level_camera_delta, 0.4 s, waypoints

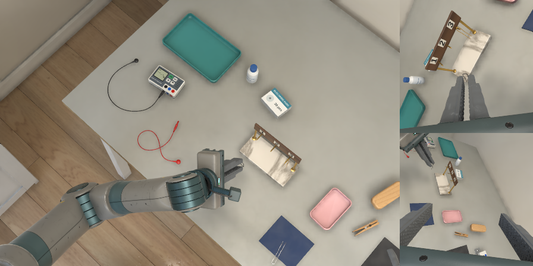R 312 1228 135, -5 56 83, 85 -41 33, 128. L 82 1434 413, 46 77 45, 2 50 -87, 9. Camera 1546, -1 94 33, 100 1 0

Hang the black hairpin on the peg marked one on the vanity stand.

R500500500500500500500 L515504527465435474501
